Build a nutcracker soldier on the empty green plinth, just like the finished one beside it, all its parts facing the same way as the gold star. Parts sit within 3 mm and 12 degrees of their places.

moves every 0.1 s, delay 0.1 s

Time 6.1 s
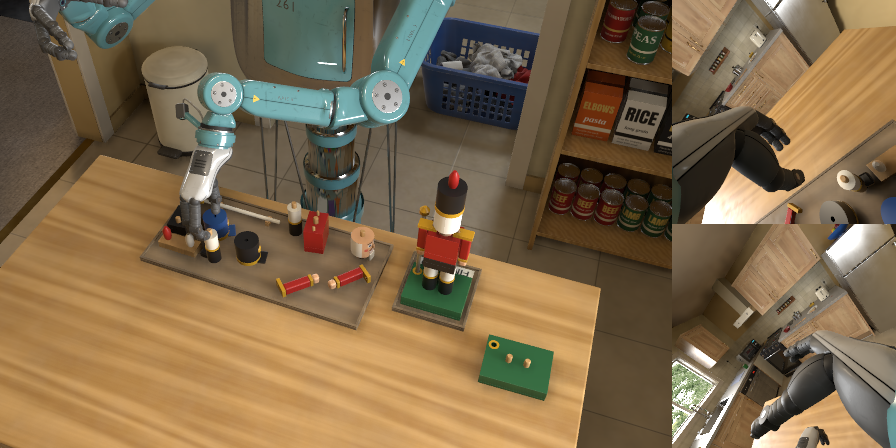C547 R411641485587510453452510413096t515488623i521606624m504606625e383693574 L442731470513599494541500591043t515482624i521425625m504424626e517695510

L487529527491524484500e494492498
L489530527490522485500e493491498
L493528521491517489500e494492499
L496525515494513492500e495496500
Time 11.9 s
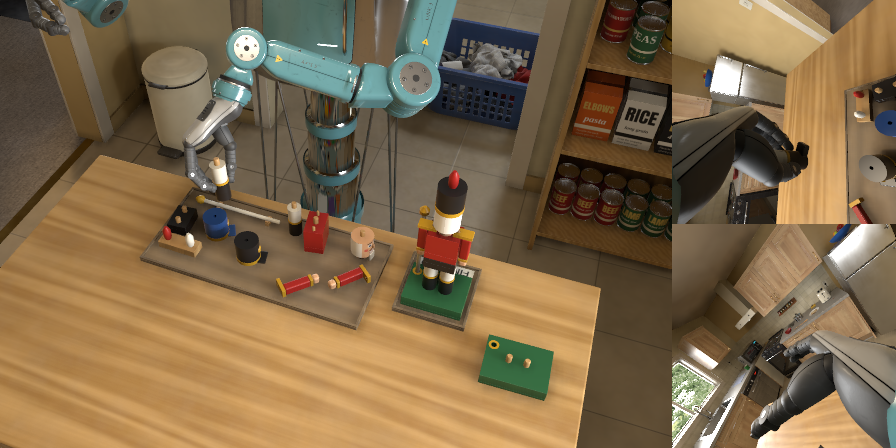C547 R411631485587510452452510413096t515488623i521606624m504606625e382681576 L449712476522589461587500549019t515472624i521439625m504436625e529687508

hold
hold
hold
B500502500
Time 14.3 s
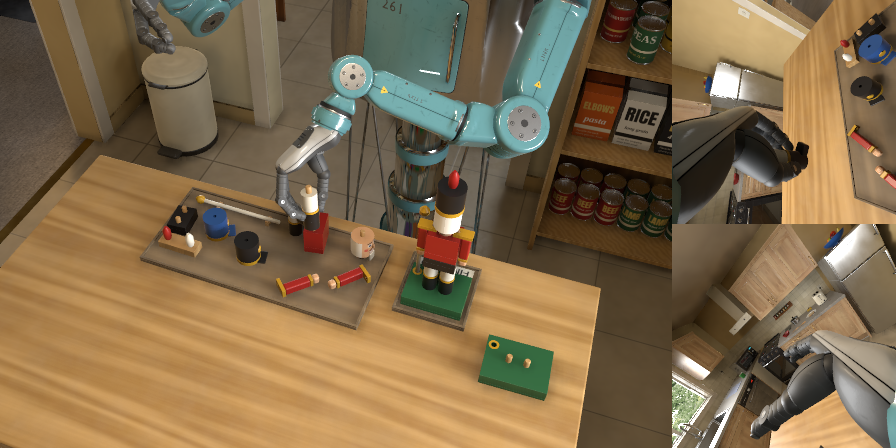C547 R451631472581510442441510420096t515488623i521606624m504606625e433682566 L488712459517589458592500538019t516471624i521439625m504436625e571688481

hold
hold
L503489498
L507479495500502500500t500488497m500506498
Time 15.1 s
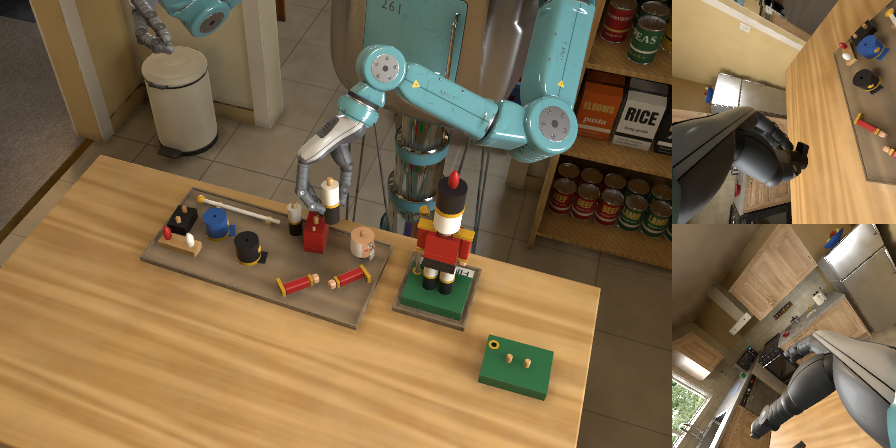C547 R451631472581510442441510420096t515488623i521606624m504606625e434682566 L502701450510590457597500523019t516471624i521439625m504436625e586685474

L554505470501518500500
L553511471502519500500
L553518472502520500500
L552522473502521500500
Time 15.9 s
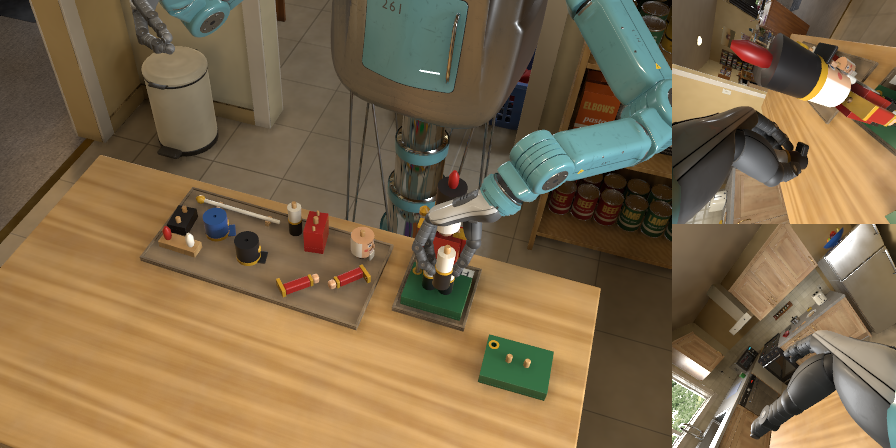C547 R451631473581510442441510420096t515488623i521606624m504606625e434682566 L545718427485591462594501465019t516471624i521439625m504436625e629679478

L545538483501520499500
L543540485501519499500
L540543488501518499500
L535543490501516498500
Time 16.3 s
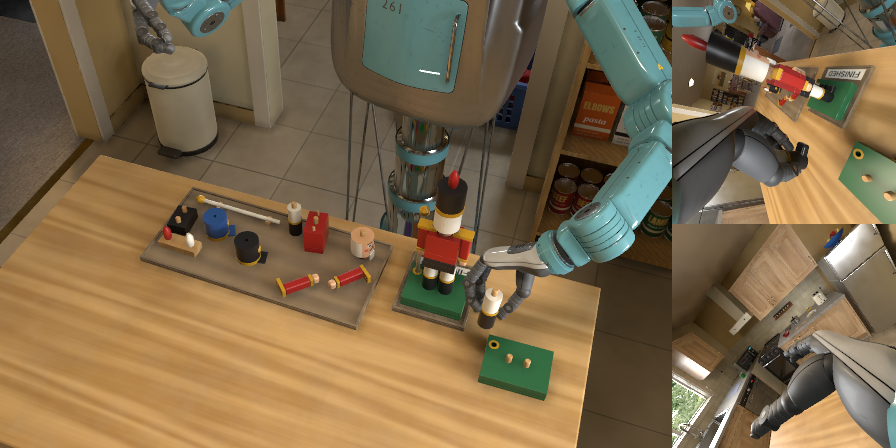C547 R451631473581510442441510420096t515488623i521606624m504606625e433682566 L564735421475592470580502440019t516471624i521439625m504436625e628682478

L527538494501512498500t499488497
L518531497500508499500
L510523499499504499500
L505516500
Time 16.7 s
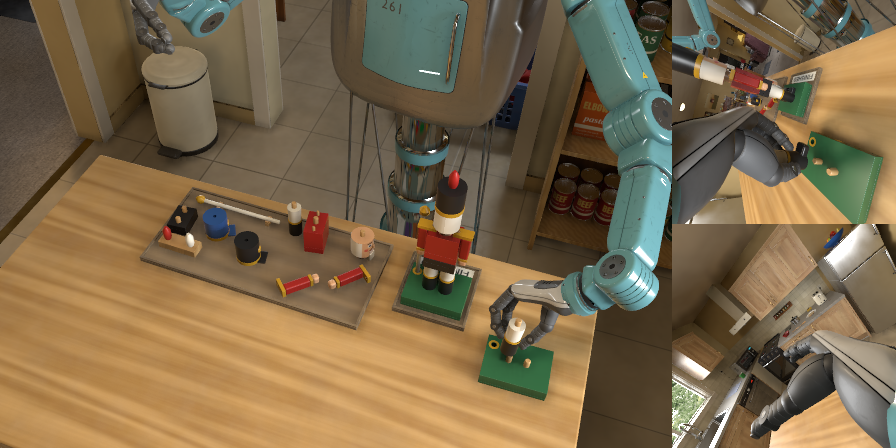C547 R451631472581510442441510420096t515488623i521606624m504606625e433682566 L572748419472593474572502430019t515472624i521439625m504436625e620684476

L502509500500500499500
hold
hold
hold
hold
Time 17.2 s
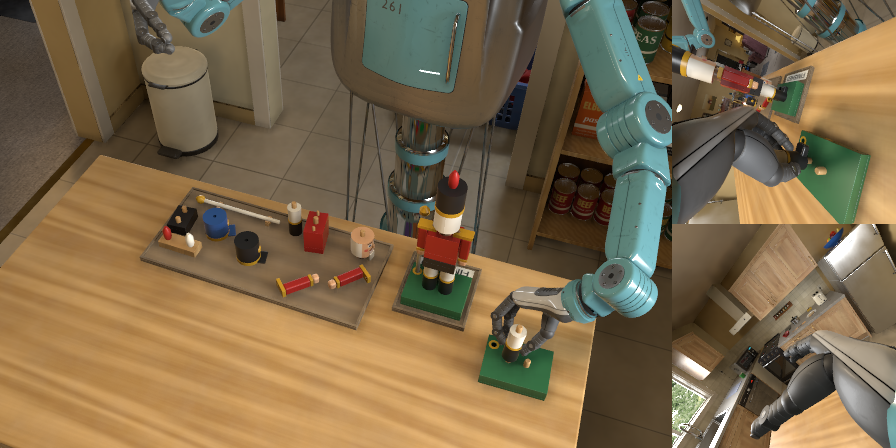C547 R451631473581510442441510420096t515488623i521606624m504606625e433682566 L573751420473593474572501430019t515472624i521439625m504436625e619685476

hold
L500499500501501499500
L499499500502502498500
L499501500
L500503500
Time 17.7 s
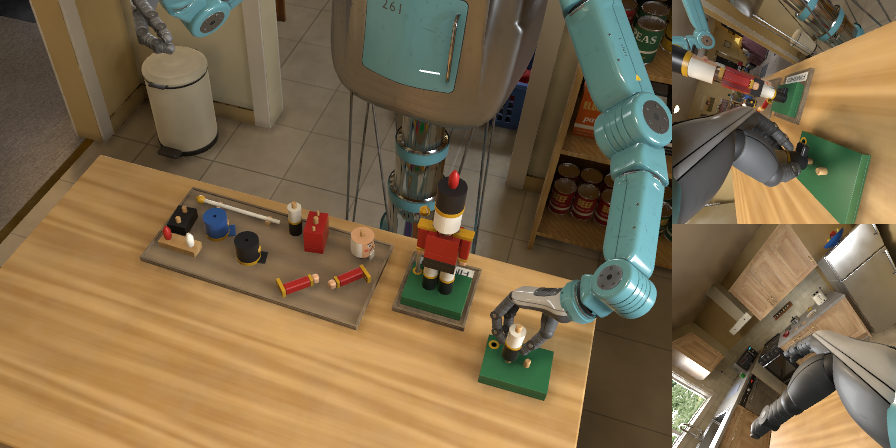C547 R451631472581510442441510420096t515488623i521606624m504606625e433682566 L573751420474594476570501429019t515472624i521439625m504436625e617684475

hold
L500502500
L500503500
L500503500
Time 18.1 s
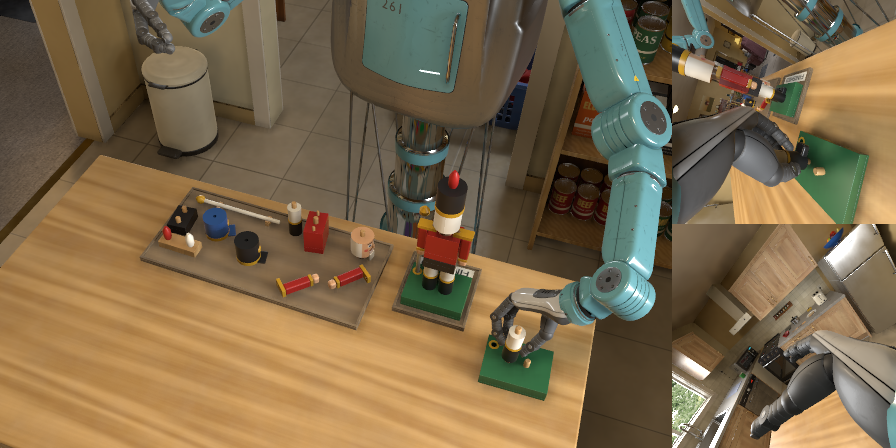C547 R451631473581510442441510420096t515488623i521606624m504606625e434682566 L573752420474594476571501429019t515472624i521439625m504436625e616685475

L500503500
L500504500
L500505500
L499505500
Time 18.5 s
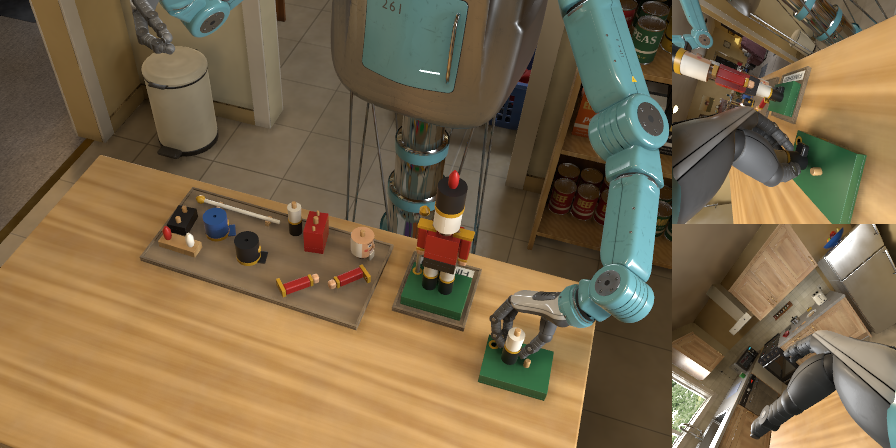C547 R451631473581510442441510420096t515488623i521606624m504606625e433682566 L573754420474594476571501429019t515472624i521439625m504436625e615685475

L500504500
L500504500
hold
hold
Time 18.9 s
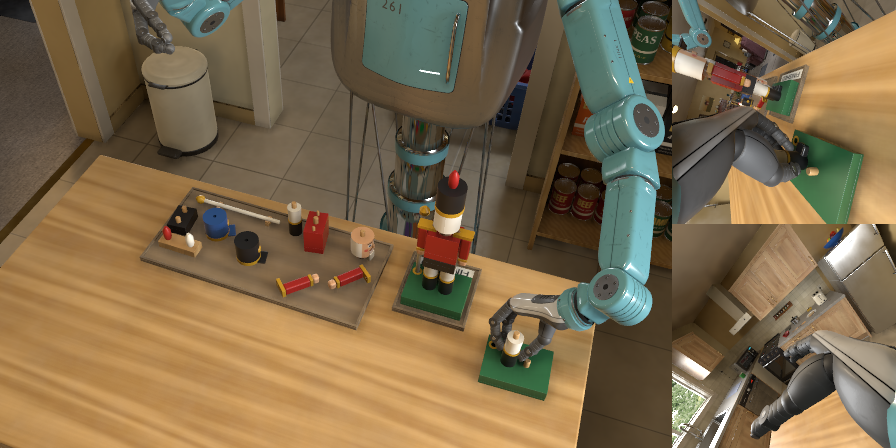C547 R451631473581510442441510420096t515488623i521606624m504606625e433682566 L573755420474594476571501429019t515472624i521439625m504436625e614685475

hold
Lt500494499i499503500m501503499
Lt501500500i500501500m500501500
Lt500501500i500499500m500499500
Lt500501500i500498500m500498500
Lt500502500i500497500m500497500
Lt500503500i500497500m500497500
Lt500508500i500490500m500493500
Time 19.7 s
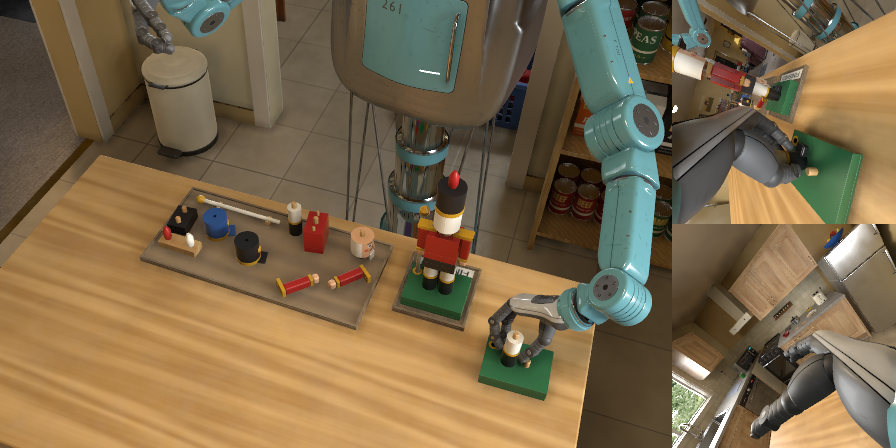C547 R451631472581510442441510420096t515488623i521606624m504606625e433682566 L573755420474594476571501429025t515475624i521436625m504433625e614685475

Lt500506500
Lm500495500
Lt500501500i500497500
hold
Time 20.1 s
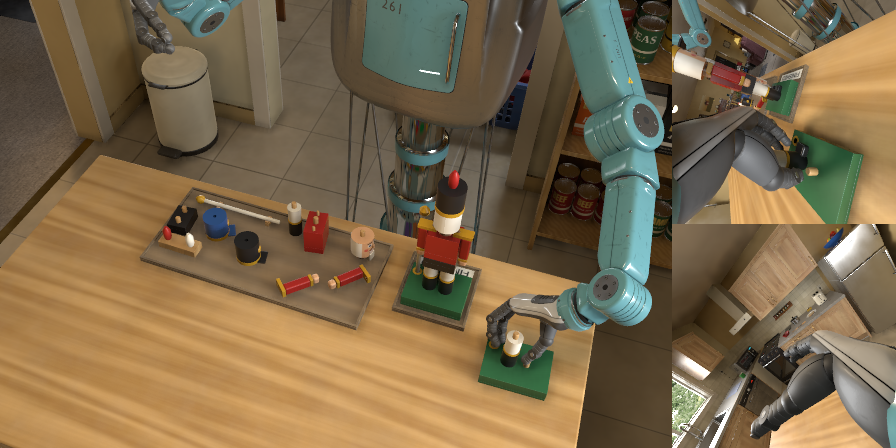C547 R451631472581510442441510420096t515488623i521606624m504606625e433682566 L573755420474594476571501429039t515480624i521427625m504426625e614685475

hold
L501494501t500502500i500498500m500498500
L502484502
L506478510501498499500i500498500
L508478522502495498500
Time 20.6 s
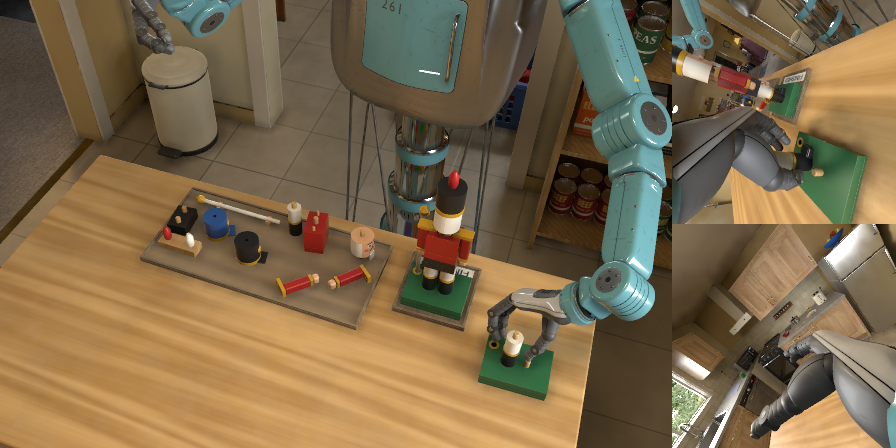C547 R451631472581510442441510420096t515488623i521606624m504606625e433682566 L574750421475594476571501430042t515482624i521425625m504424625e621685477

L510480531503492498500e551492521
L508483542504489497500
L504487553506486496500
L497489558507484496500
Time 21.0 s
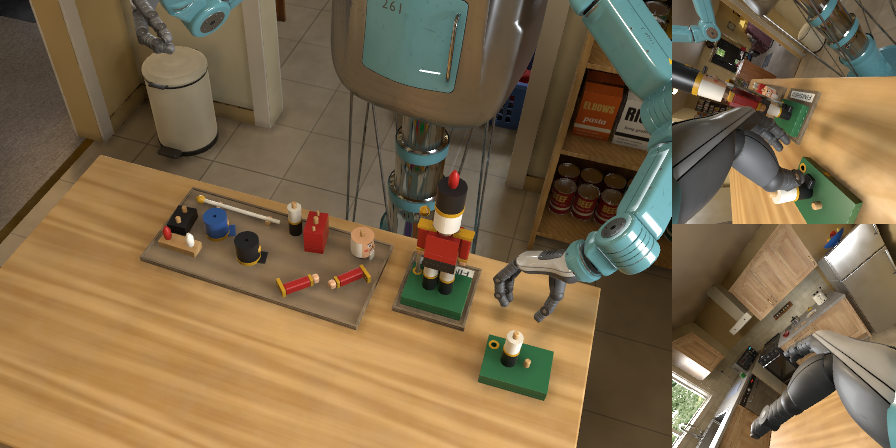C547 R451631472581510442441510420096t515488623i521606624m504606625e434682566 L578743439485596478582500443043t515482624i521424625m504424625e643679487

L491489559508483497500
L484489558509481497500
L477489555510480497500
L469489551511480498500
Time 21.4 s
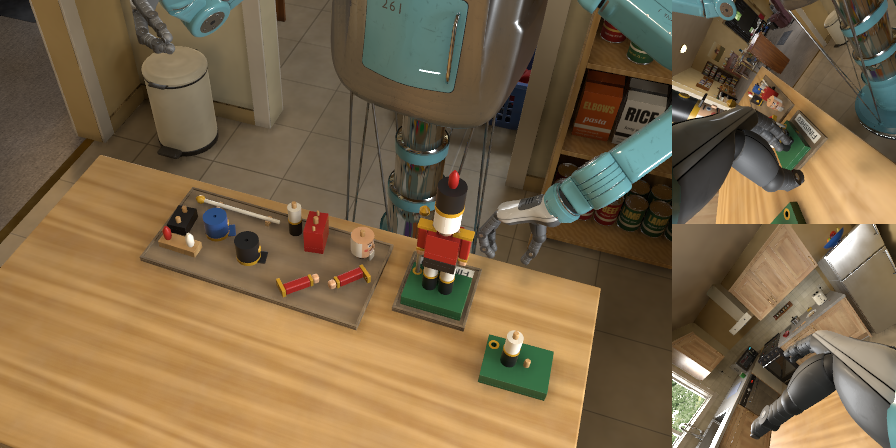C547 R451631473581510442441510420096t515488623i521606624m504606625e434682566 L572738464496599487595500467043t515482624i521424625m504424625e654669493

L462489546511479499500
L456490541511478499500
L452491535512478500500
L448492529512478501500
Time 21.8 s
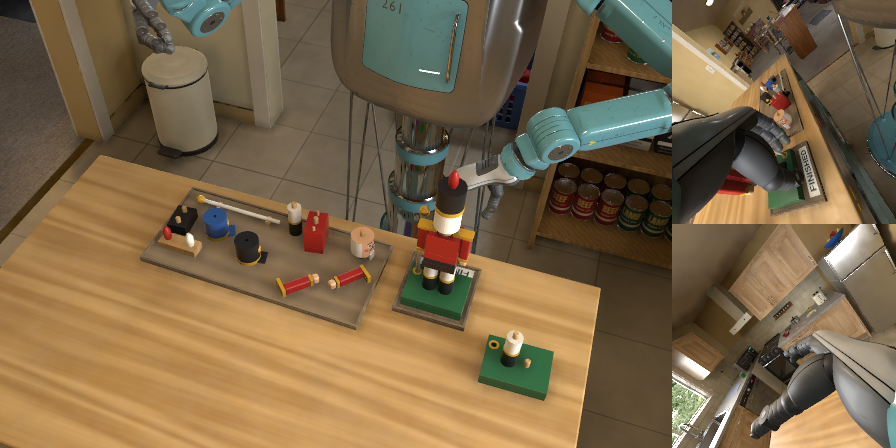C547 R451631473581510442441510420096t515488623i521606624m504606625e434682566 L554734483499600503600501498043t515482624i521424625m504424625e648680493

L446494524511478501500
L444497519511478502500
L442499515511478503500
L442502511511478504500
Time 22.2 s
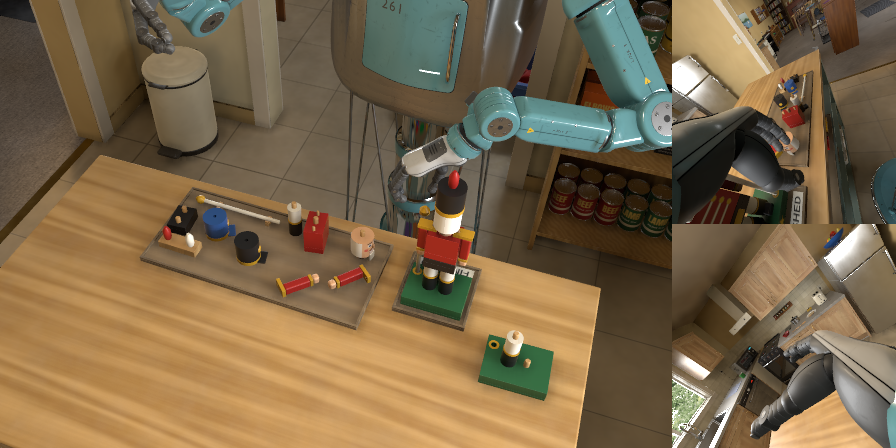C547 R451631472581510442441510420096t515488623i521606624m504606625e434681566 L530732492494598518595501530043t515482624i521424625m504424625e627700494

L441505509510479504500
L442509506509480505500
L442512504508481506500
L443516502507482506500
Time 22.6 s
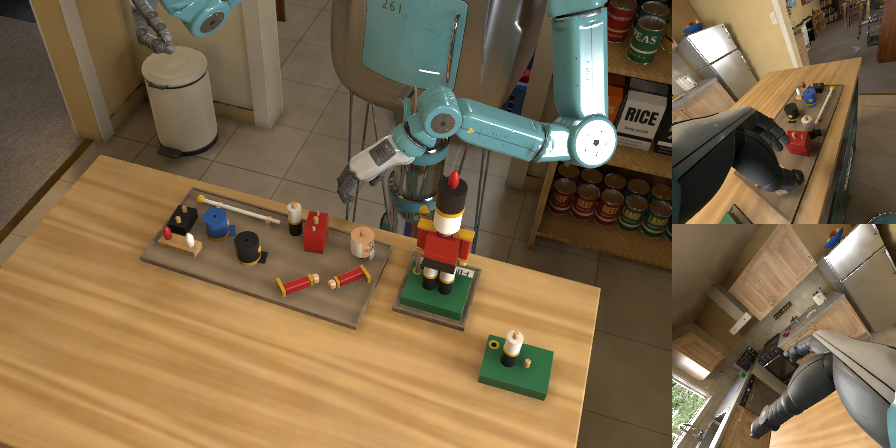C547 R451631472581510442441510420096t515488623i521606624m504606625e434681566 L504736495480594528582500557043t515482624i521424625m504424625e603712501

L445520500507483506500
L454523499505486505500
L466523499503489504500
L479520499502493503500
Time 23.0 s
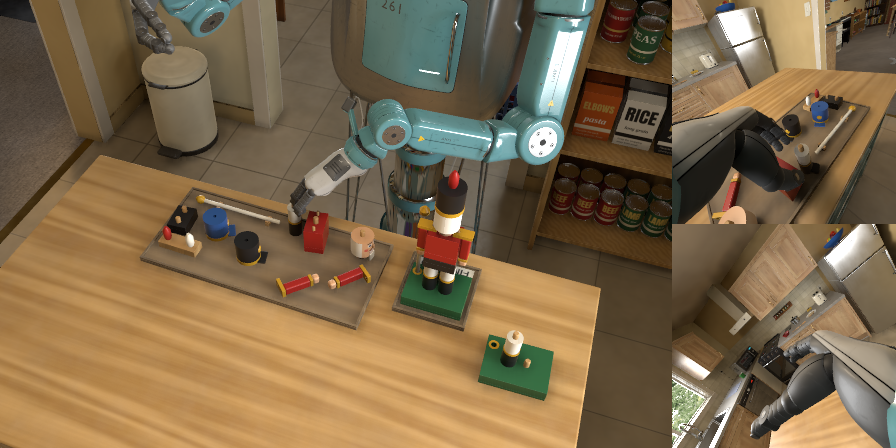C547 R451631473581510442441510420096t515488623i521606624m504606625e434681566 L484744496468590530568500573043t515482624i521424625m504424625e586716511

L489516499
L495510499500499501500
hold
hold
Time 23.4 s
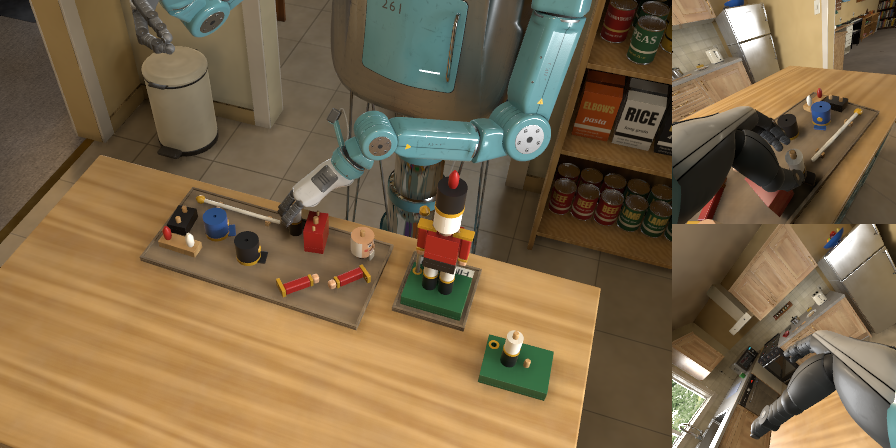C547 R451631472581510442441510420096t515488623i521606624m504606625e434682566 L480748495466589530566500575043t515482624i521424625m504424625e584716513

hold
L500498501498496498500
L499496503496491495500
L497496505494485492500e482501513
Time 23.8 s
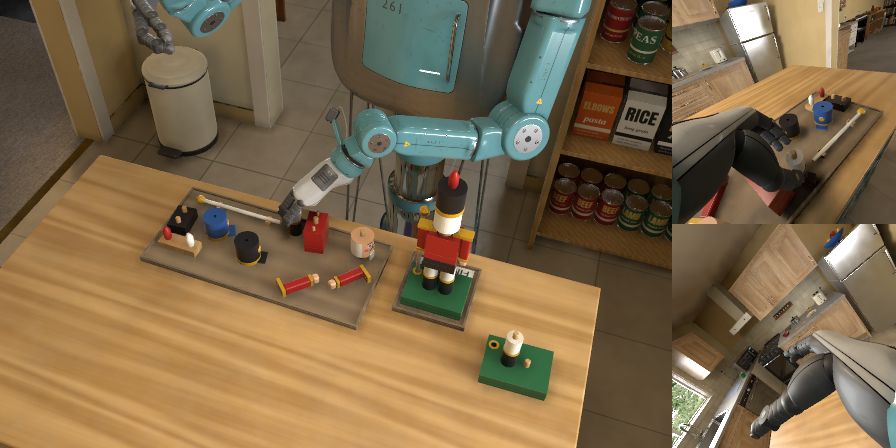C547 R451631472581510442441510420096t515488623i521606624m504606625e434682566 L480748496467591525561500579043t515482624i521424625m504424625e582717515

L497497505493480489500e476496507
L497499504493477487500e470491502
L497501503494477487500e467487498
L497502502496482490500e472488496
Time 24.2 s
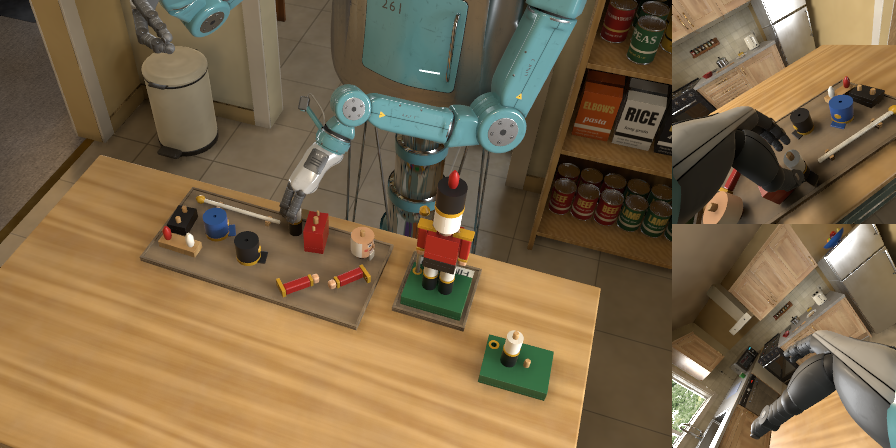C547 R451631472581510442441510420096t515488623i521606624m504606625e434682566 L479748497479597507533500594043t515482624i521424625m504424625e570714517

L498502501498488493500e480490495
L499502500499494496500
L500501500
hold
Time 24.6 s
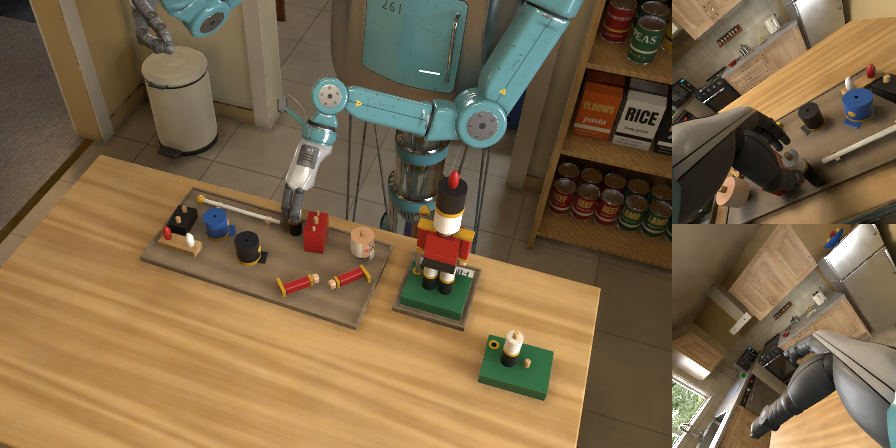C547 R451631472581510442441510420096t515488623i521606624m504606625e433682566 L479748497485599503522501597043t515482624i521424625m504424625e565711516

hold
L499508500e501498494
L499515500501499500500e500496490
L499517499e499495490
L499517500e499496491
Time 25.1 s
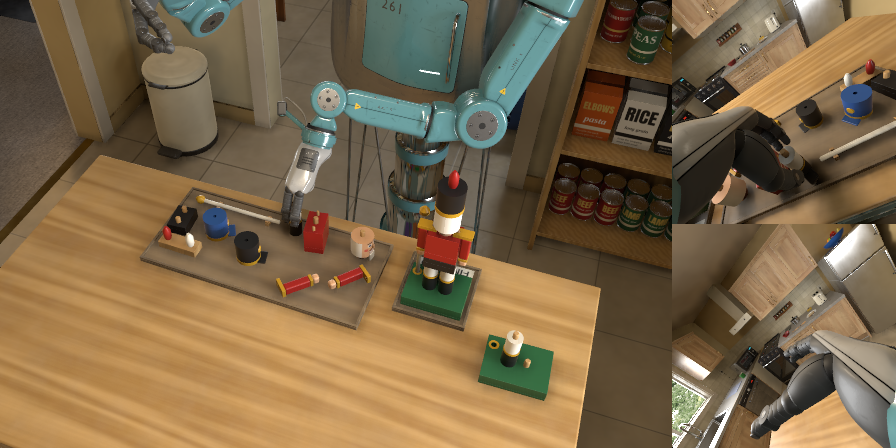C547 R451631472581510442441510420096t515488623i521606624m504606625e434682566 L479752497485599504522500598043t515482624i521424625m504424625e565710513

L499515500e499497493
L499513500e499498496
L499507500e499498498
hold
